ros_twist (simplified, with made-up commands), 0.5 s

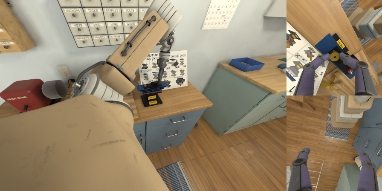R 296 -181 255, 0 0 -100, 0 100 0, 126, tips 0 -74 146, 0 74 147. L 379 518 166, -14 -10 -99, -70 -69 17, 21, tips 0 20 146, 0 -17 145. Base. Head 65 42. Camera 54 78 521, 31 67 -67, 91 -42 0

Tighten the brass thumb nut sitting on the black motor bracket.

right_twist: {linear: {x: 0.000, y: 0.000, z: 0.000}, angular: {x: 0.00, y: 0.00, z: 0.00}}
right_gripper: {position: 0.126}
right_thumb: {thumb_x: 0.000, thumb_y: 0.000, thumb_z: 0.000}
right_index: {index_x: 0.000, index_y: 0.000, index_z: 0.000}
left_twist: {linear: {x: 0.001, y: 0.000, z: 0.000}, angular: {x: -0.08, y: -0.07, z: -0.55}}
left_gripper: {position: 0.006}
left_thumb: {thumb_x: 0.000, thumb_y: 0.000, thumb_z: 0.001}
left_index: {index_x: 0.000, index_y: -0.006, index_z: 0.003}
cmd_vel: {linear: {x: 0.000, y: 0.000}, angular: {z: 0.000}}
head: {pan: 0.00, tilt: 0.00}
